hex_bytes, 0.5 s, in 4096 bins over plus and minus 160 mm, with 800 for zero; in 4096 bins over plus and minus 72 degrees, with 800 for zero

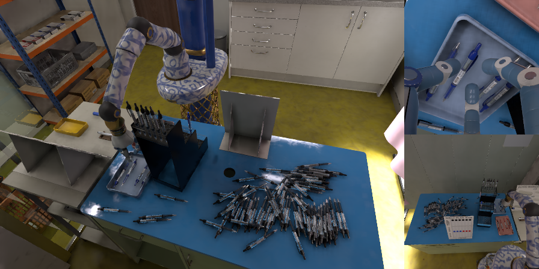R -371 790 629, 0 100 -1, 96 -1 -27, 29, tips 0 -23 147, 19 11 147, -19 11 147. Base. Camera 858, -5 73 68, 100 7 0

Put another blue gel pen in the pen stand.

7CC82885A8068047F8CC9800800800800800800800800800800800800
